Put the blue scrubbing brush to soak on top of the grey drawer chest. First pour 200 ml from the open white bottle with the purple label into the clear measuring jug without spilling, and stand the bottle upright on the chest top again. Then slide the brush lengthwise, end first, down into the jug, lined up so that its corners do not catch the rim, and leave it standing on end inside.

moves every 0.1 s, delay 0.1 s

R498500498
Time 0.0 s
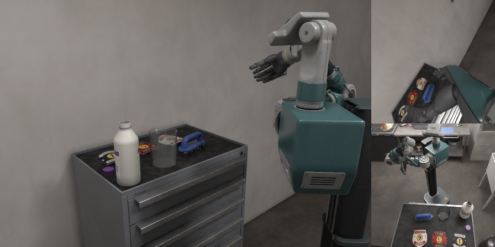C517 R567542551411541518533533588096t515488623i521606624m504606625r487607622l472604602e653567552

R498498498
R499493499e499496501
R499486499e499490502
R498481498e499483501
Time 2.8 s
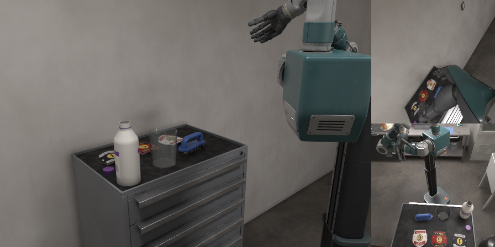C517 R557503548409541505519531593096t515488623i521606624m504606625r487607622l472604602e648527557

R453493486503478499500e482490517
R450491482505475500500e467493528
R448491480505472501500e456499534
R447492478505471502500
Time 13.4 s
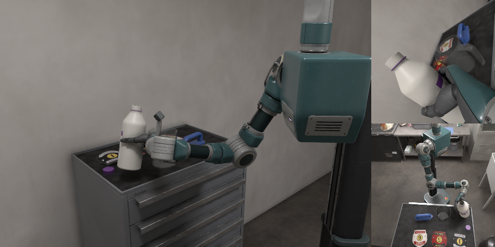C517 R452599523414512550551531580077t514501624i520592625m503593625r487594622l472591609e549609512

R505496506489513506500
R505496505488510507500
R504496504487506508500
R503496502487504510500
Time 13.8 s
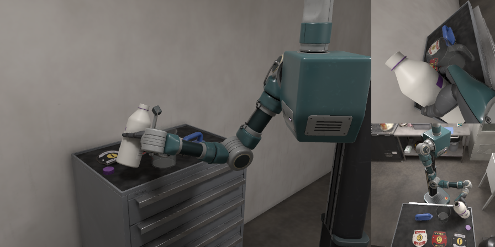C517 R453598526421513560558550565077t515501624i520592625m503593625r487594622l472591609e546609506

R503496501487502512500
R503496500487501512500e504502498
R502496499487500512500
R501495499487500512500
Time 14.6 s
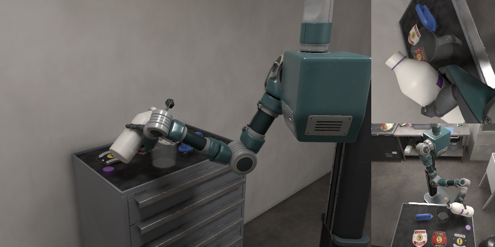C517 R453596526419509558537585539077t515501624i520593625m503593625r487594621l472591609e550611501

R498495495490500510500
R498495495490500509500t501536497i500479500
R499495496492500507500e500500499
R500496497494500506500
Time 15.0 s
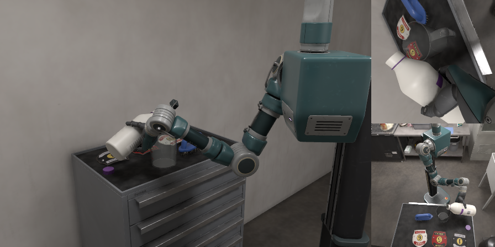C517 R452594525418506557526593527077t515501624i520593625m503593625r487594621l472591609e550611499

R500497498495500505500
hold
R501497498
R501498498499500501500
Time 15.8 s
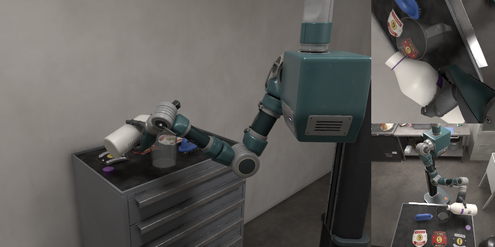C517 R452594524418505557521595522077t515501624i520593625m504593625r487594621l472591609e551611498

R500493496493499506500e498499513
R500491498491499508500e499500508
R501492499490500509500t502539496m501488500e502501500
R502494499492500507500
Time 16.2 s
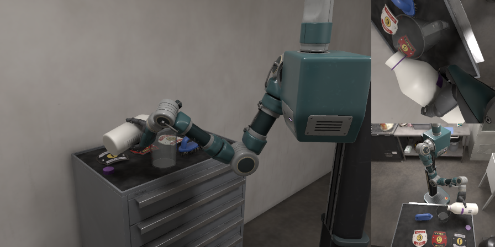C517 R451591524417504555513598513077t515501624i520593625m504593625r487594621l472591609e551612501

R502495498495500505500
R501496499497500503500
R501497499498500502500
R501497499498500502500
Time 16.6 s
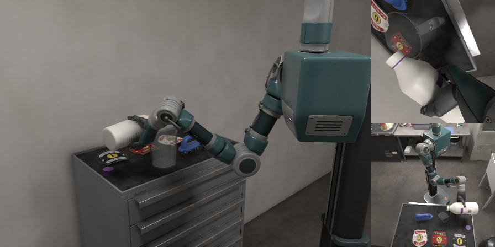C517 R451590524417502555507600506077t517502624i521593625m504593625r487594621l472591609e552612500

R502497499498500502500
hold
R502497499499500501500
R501497499499500501500
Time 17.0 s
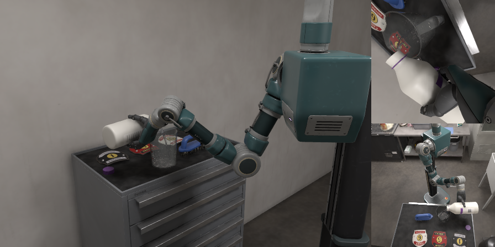C517 R451590524416502555505600504077t517502624i521593625m504593625r487594621l472591609e552612500

R501498499499500501500
hold
hold
hold
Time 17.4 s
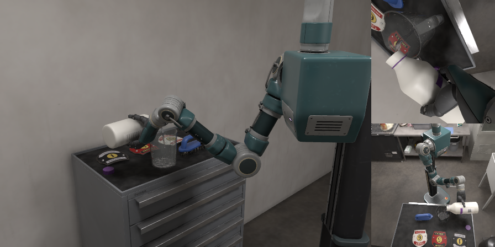C517 R451590524416502555504600503077t517502624i521593625m504593625r487594621l472591609e552612500

hold
hold
hold
hold
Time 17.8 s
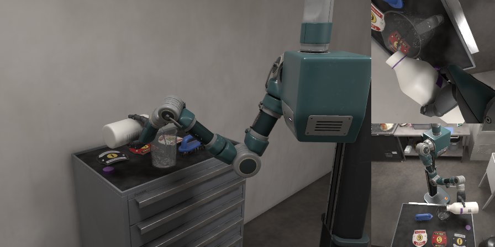C517 R451590524416502555504600503077t517502624i521593625m504593625r487594621l472591609e552612500

hold
hold
hold
hold
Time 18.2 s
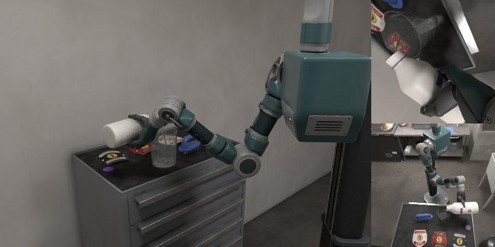C517 R451590524416502555504600503077t517502624i521593625m504593625r487594621l472591609e552612500

hold
hold
hold
R501497499499500501500
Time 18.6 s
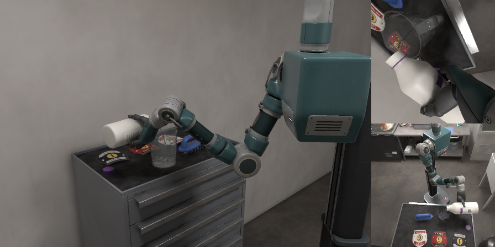C517 R451590524416502555504600503077t517502624i521593625m504593625r487594621l472591609e552612500

hold
R502497499499500501500
R502498498
hold
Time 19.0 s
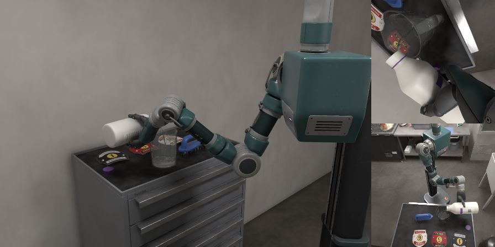C517 R452589524416501555503600502077t517502624i521593625m504593625r487594621l472591609e552612500

hold
hold
hold
hold
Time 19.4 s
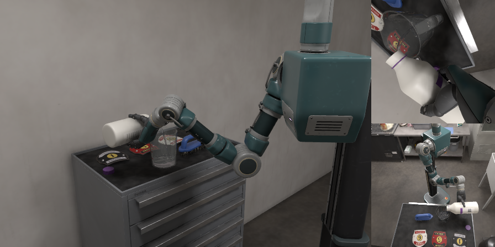C517 R452589524416501555503600502077t517502624i521593625m504593625r487594621l472591609e552612500

hold
hold
hold
hold
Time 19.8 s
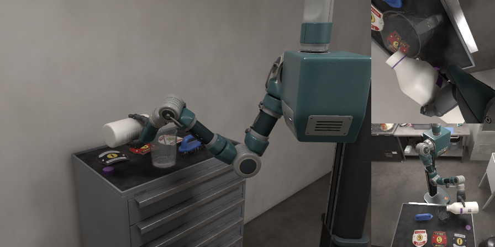C517 R452589524416501555503600502077t517502624i521593625m504593625r487594621l472591609e552612500

hold
hold
hold
hold
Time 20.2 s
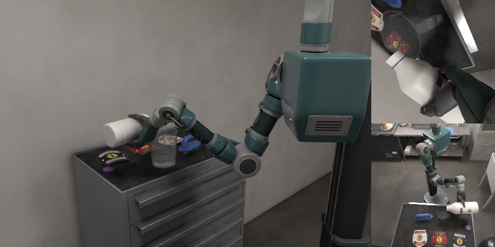C517 R452589524416501555503600502077t517502624i521593625m504593625r487594621l472591609e552612500

hold
hold
hold
hold
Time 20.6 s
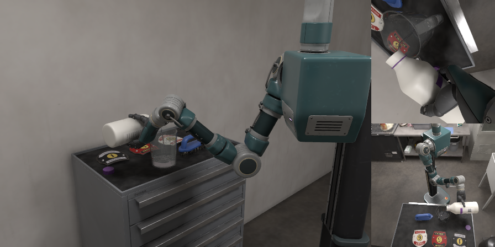C517 R452589524416501555503600502077t517502624i521593625m504593625r487594621l472591609e552612500

hold
hold
hold
hold
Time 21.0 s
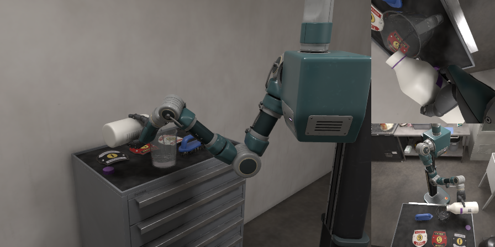C517 R452589524416501555503600502077t517502624i521593625m504593625r487594621l472591609e552612500

R501501498504500497500
R500504498509500492500
R500507498512500489500
R501507499513500488500
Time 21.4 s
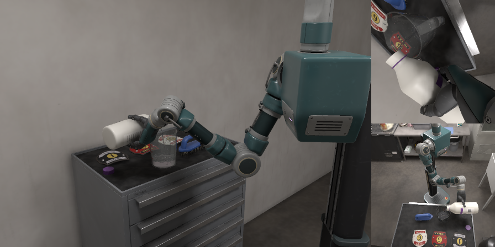C517 R451591524417503555510599510077t517502624i521593625m504593625r487594621l472591609e551612501

R502506500513500489500
R503505500512500490500e495497509
R503504500510500491500
R503502501507500493500
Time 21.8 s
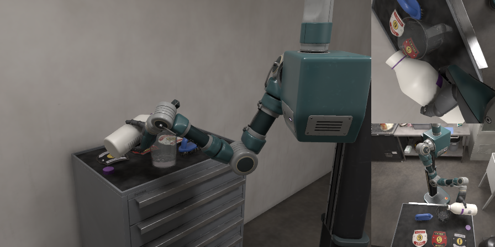C517 R452594524417507556526592528077t516502624i521593625m504593625r487594621l472591609e549611504

R502500500
R502499499501500499500
hold
hold
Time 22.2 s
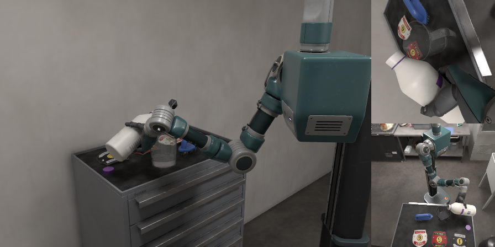C517 R452595524418508556531589533077t516502624i521593625m504593625r487594621l472591609e549610504

hold
hold
hold
hold
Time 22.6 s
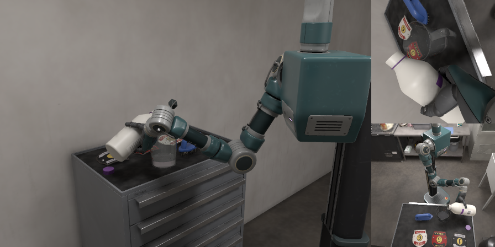C517 R452595524418508556531589533077t516502624i521593625m504593625r487594621l472591609e549610504

hold
hold
hold
hold
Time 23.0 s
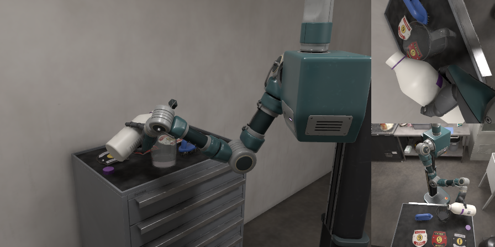C517 R452595524418508556531589533077t516502624i521593625m504593625r487594621l472591609e549610504

hold
hold
hold
hold
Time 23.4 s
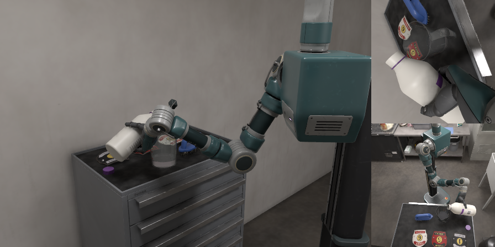C517 R452595524418508556531589533077t516502624i521593625m504593625r487594621l472591609e549610504

hold
hold
hold
hold
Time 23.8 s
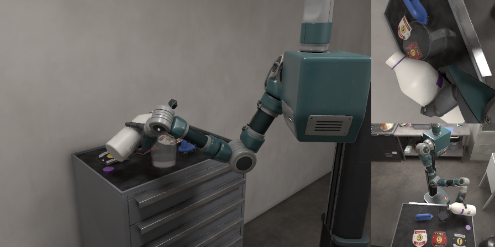C517 R452595524418508556531589533077t516502624i521593625m504593625r487594621l472591609e549610504

hold
hold
hold
hold
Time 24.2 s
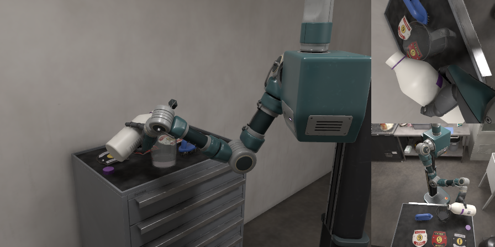C517 R452595524418508556531589533077t516502624i521593625m504593625r487594621l472591609e549610504

hold
hold
hold
R502499499501500500500
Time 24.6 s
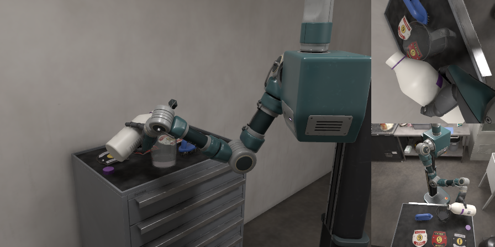C517 R452595524418508556531589533077t516502624i521593625m504593625r487594621l472591609e549610504

R502499500503500498500
R503500501505500495500
R504500502508499492500
R504501502511499489500
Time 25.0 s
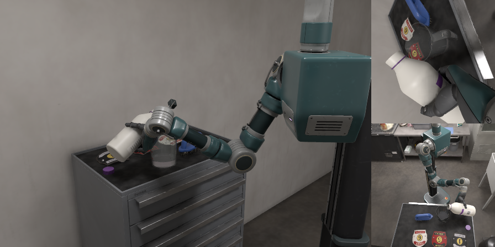C517 R453595525418509557536585538077t516502624i521593625m504593625r487594621l472591609e548610506

R504501501512500488500
R502501499513500488500
R501501499513500488500e492495508
R501501498513500488500
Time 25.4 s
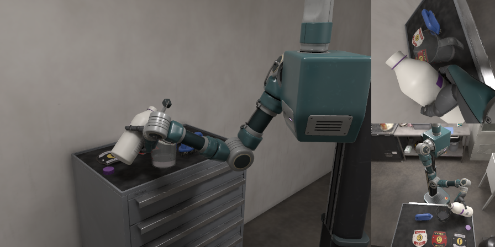C517 R454597526420513558550569553077t516502624i521593625m504593625r487594621l472591609e546608508

R500501498513500488500
R500501496513498489500
R499501495513496491500
R499501494512493493500
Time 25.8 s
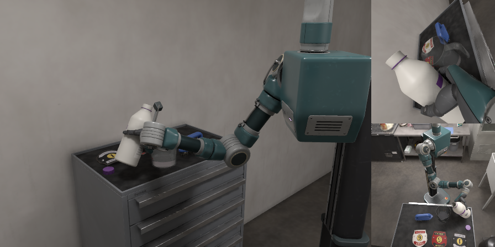C517 R453598525422516560559547565077t516501624i520593625m504593625r487594621l472591609e544607510

R498502492511490494500
R498502491510487495500e507501516
R498502490509485496500e509501519
R497501490509485497500e510501519
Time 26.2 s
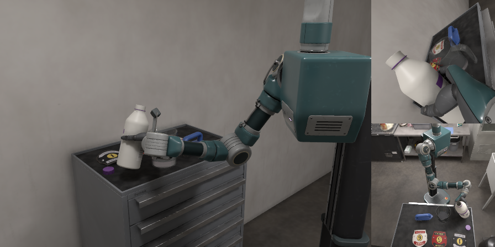C517 R451599522414514549551530580077t516501624i520593625m504593625r487594621l472591609e547608516

R497501489510485497500e509500518
R497501489510484497500
R497502489509484497500
R496501490509485497500
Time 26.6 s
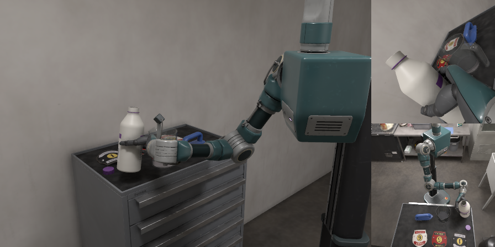C517 R449601517405513528529514595077t516501624i520593625m504593625r487594621l472591609e552608524

R497502490509485497500
R497506491508487497500
R498511493506490497500
R499514495504493498500
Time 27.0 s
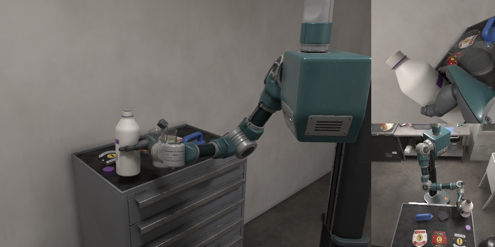C517 R447604513402515511512502599077t516501624i520593625m504593625r487594621l472591609e555607530

R501515497e503498506
R501513498501499500500
R501510499
R501506498
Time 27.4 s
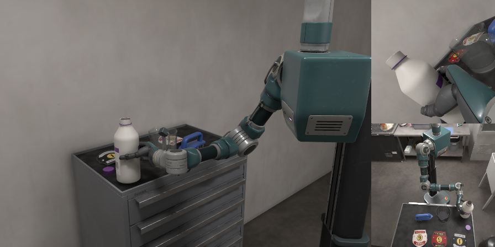C517 R447610512402516508508500600077t516501624i520593625m504593625r487594621l472591609e556607531

R501502499
hold
hold
R502499499
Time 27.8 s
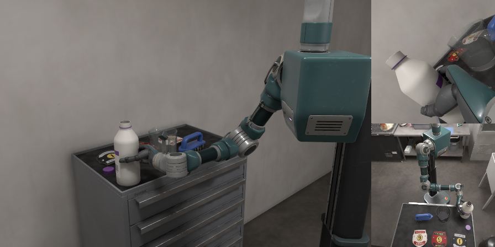C517 R447611512402516508508500600077t516501624i520593625m504593625r487594621l472591609e556607531

R502500499t501529498i500484500m500491499r500496500
Rt500510501i500495501m500497500r500499500l500499500
R501500499t500499500i500501500m500501500r500501500l500501500
Ri500502500m500502500r500502500l500502499
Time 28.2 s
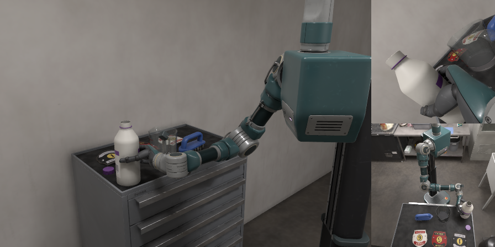C517 R447611512402516508508499600080t516498624i520593625m504593625r487594621l472590609e556607531

Rt500501500i500502500m500503500r500503500l500503499
R501500499t500501500i500502500m500503500r500503500l500503499
Rt499496500i500505500m500505500r500505500l500504499
Rt499492500i500508500m500510500r500507500l499513494
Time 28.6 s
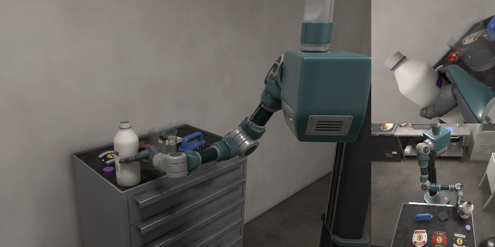C517 R447611512402516508508500600085t516497624i520596625m504597625r487598622l473593608e556607531

Rt499490498i500508499r500506500l499511495
Rt500494499i500505499r500506500l499509495
Rt500498500
hold
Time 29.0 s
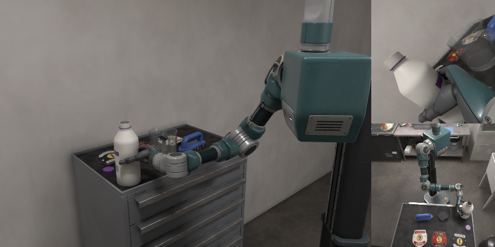C517 R447611512402516508508500600096t515487623i521605624m504606625r487607622l472604602e556607531

hold
hold
hold
hold
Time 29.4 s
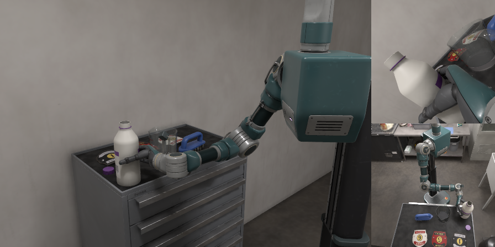C517 R447611512402516508508500600096t515487623i521606624m504606625r487607622l472604602e556607531

R504499499
R508498498
R515497498
R521495497500500501500
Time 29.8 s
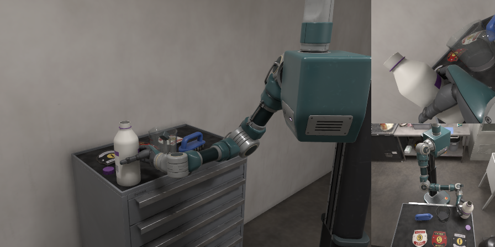C517 R449611512402516508508500600096t515487623i521606624m504606625r487607622l472604602e558607532

R527491495
R530487494500500502500e516501510
R530479492501500503500e513500510
R527470490502499504500e509499508
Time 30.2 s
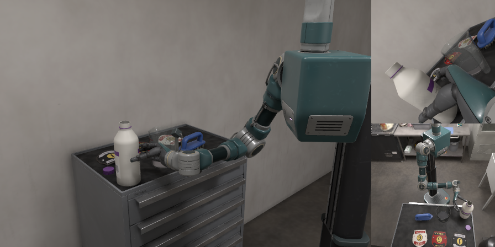C517 R460606510401514508508500600096t515488623i521606624m504606625r487607622l472604602e565608535

R523462491504498505500e506497509
R519456496505497507500e504493514
R518456506507495508500e506487525
R518459516509493508500e512480537
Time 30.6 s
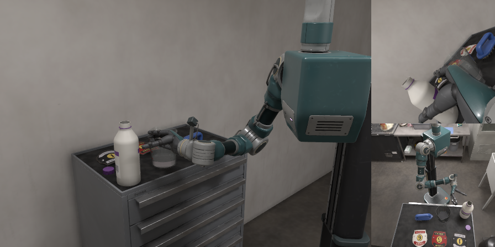C517 R469590508400506505505495600096t515488623i521606624m504606625r487607622l472604602e567605542

R520467527510491508500e522469550
R521476536510490507500
R522487543510489504500
R522494546509488502500
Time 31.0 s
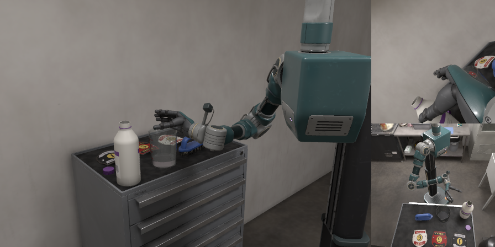C517 R479577523401496489490478597096t515488623i521606624m504606625r487607622l472604602e580588565

R521501547508488500500
R520506547508488498500
R520509547507489496500
R520511548505490495500
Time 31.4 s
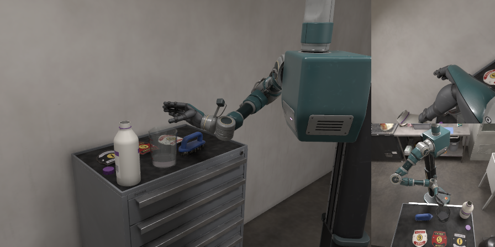C517 R488579542404501471473468591096t515488623i521606624m504606625r487607622l472604602e591552582

R520514547504490493500
R521515547504490492500
R522517547503490491500
R522518547503491490500e495463496
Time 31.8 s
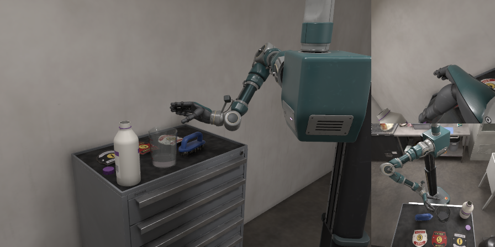C517 R497586562411513457455468583096t515488623i521606624m504606625r487607622l472604602e588524583

R523520546502491488500
R524520545501491487500
R525521544501491486500
R526521542501492484500
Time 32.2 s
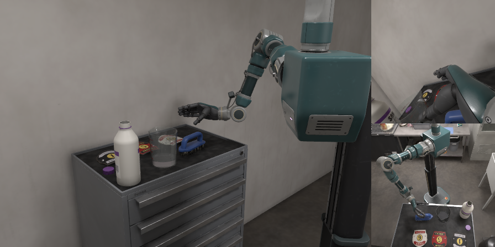C517 R507596582421530446439476575096t515488623i521606624m504606625r487607622l472604602e585515582

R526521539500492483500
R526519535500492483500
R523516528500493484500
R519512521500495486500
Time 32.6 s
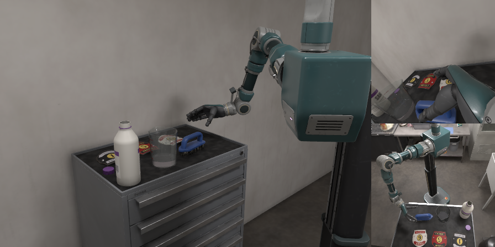C517 R517604596436546438427490568096t515488623i521606624m504606625r487607622l472604602e583514581

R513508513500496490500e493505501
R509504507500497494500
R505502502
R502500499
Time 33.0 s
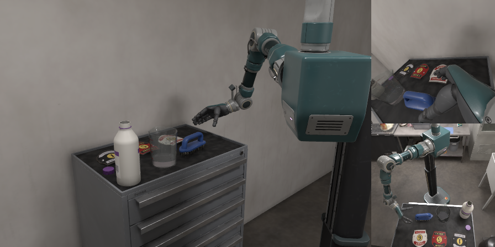C517 R522608601446553434423501564096t515488623i521606624m504606625r487607622l472604602e581514581

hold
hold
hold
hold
